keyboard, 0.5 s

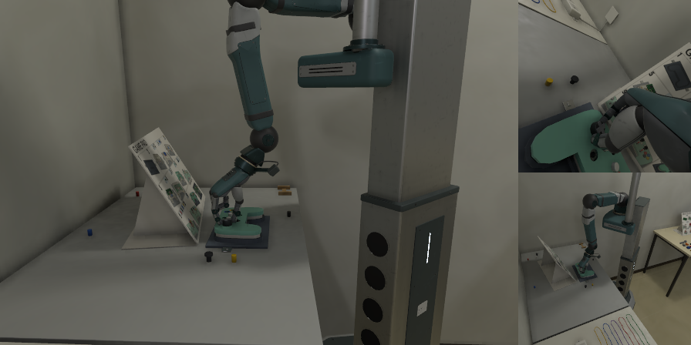R -91 341 912, -1 100 7, -93 1 -37, 13, tips 15 27 124, 15 64 126, 7 45 63. Base. Camera 1178, 0 23 97, 100 1 0

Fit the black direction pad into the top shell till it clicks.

> z5 thumb 0 -3 0 index 0 4 0
